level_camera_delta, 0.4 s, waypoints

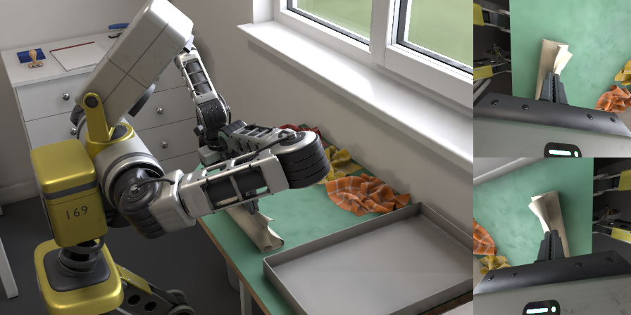R 0 788 1107, 16 99 7, -89 17 -42, 2. L -56 788 1226, 15 99 8, 89 -17 42, 3. Base. Camera 875, -3 50 86, 100 5 0

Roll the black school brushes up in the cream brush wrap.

R476523488505500491498 L475524488504500491503
